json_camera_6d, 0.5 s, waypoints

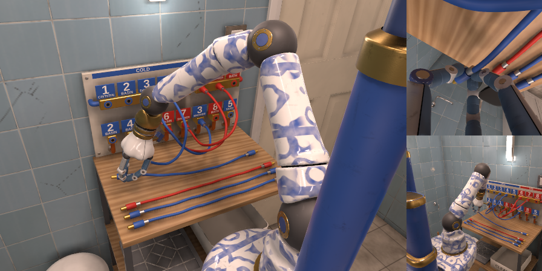R -216 118 914, -37 82 43, 45 56 -70, 8, tips 0 -26 145, 2 1 145, -7 1 147. Base. Camera 675, 4 -84 -54
{"arm": {"position": [-0.216, 0.118, 0.914], "rotation": [0.815, 0.066, 0.576, 0.446, 0.564, -0.695], "gripper": 0.008, "thumb": [0.000, -0.026, 0.145], "index": [0.002, 0.001, 0.145], "middle": [-0.007, 0.001, 0.147]}, "base": [0.000, 0.000, 0.000]}

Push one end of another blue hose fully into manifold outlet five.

{"arm": {"position": [-0.171, 0.022, 0.863], "rotation": [0.922, 0.367, 0.125, -0.114, 0.565, -0.817], "gripper": 0.034, "thumb": [0.000, 0.003, 0.130], "index": [-0.032, -0.018, 0.110], "middle": [0.031, -0.018, 0.109]}, "base": [0.000, 0.000, 0.000]}
